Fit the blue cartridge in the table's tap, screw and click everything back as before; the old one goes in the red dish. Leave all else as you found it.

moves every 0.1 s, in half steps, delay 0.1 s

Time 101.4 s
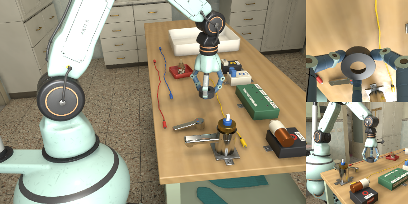C532 R540612453500600500572500430049t500470644i528518646m470518646e468502430

R503412476500484502500
R506432448500480502500
R507458422500476500500
R507482408500478500500
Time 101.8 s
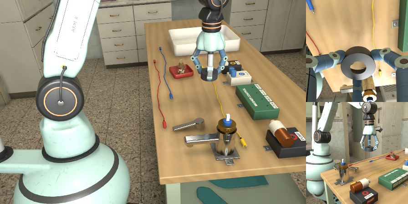C532 R541595444500600500581500441049t500470644i528518646m470518646e463498424

R506494400498478500500
R506500400498478500500
R508500400498480500500
R508500400500480500500
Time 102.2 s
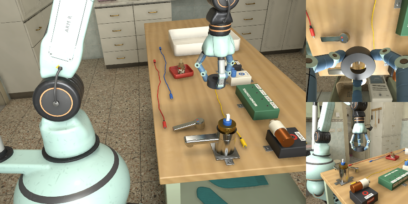C532 R542593420500600500590500457049t500470644i528518646m470518646e462496417

R507502402500480500500
R507502406498480500500
R507506412498480500500
R504518446498488500500
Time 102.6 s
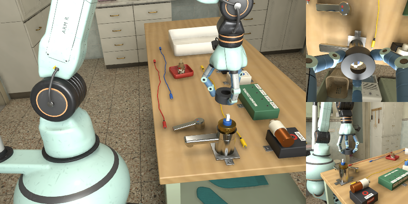C532 R544594399500600501596500472049t500470644i528518646m470518646e465496411

R501528478498496500500
R500522496
R500508500t500541474m552471453
hold
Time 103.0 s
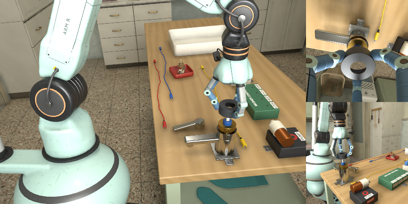C532 R544598396500600500596500473049t500470644i528518646m470518646e467497410

hold
R498514502
R496528504
R498536504
